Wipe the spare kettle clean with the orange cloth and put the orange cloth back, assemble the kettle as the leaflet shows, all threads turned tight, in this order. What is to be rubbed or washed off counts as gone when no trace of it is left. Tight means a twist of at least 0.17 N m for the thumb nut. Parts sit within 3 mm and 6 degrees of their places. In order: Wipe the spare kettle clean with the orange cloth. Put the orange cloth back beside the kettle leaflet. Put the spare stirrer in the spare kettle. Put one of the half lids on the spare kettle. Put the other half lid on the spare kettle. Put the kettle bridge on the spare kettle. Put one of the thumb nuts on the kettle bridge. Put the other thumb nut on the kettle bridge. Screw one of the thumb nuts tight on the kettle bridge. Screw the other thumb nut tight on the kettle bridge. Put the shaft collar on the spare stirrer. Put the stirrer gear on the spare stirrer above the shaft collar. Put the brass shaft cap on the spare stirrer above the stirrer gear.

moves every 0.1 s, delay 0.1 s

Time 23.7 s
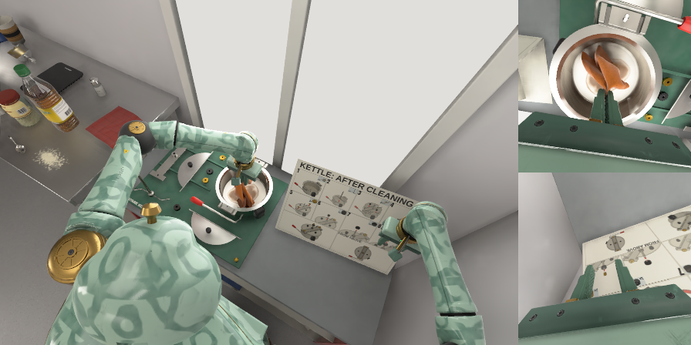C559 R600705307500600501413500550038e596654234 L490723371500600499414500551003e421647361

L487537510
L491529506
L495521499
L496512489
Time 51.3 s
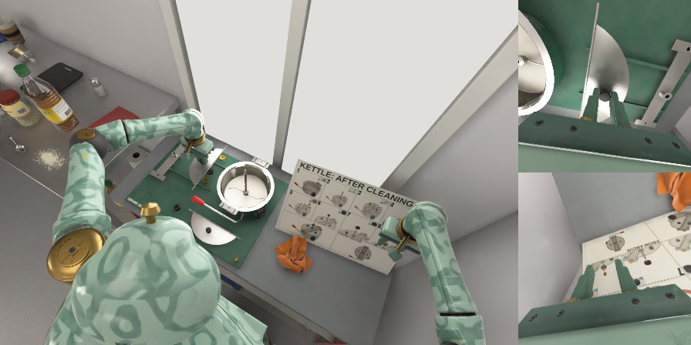C559 R600705307500600501413500550038e595654234 L454719393503600498413504550019e392646358

L538474478498500497500
L538479477498500497500e520487505
L538485477
L534495479499500498500
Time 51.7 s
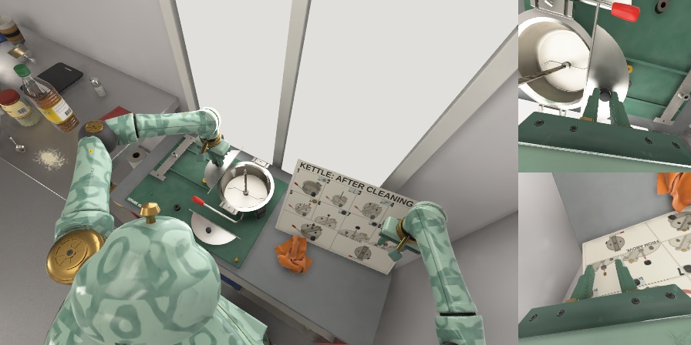C559 R600705307500600501413500550038e595654234 L471709383506600496414507550019e401640360

L528504482
L518509488
L510511494
L504510498
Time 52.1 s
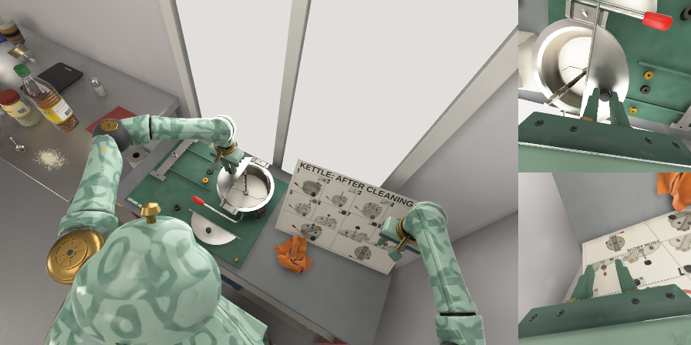C559 R600705307500600501413500550038e595654234 L480714378507600495414509550019e407642361

L500507499
hold
hold
hold
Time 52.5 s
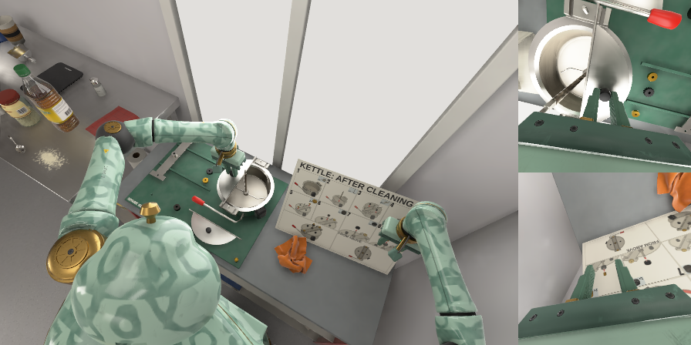C559 R600705307500600501413500550038e595654234 L480715377508600495414509550019e407643361

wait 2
L500505500
L500511500500501500500
L499510499
L499506499500500500510
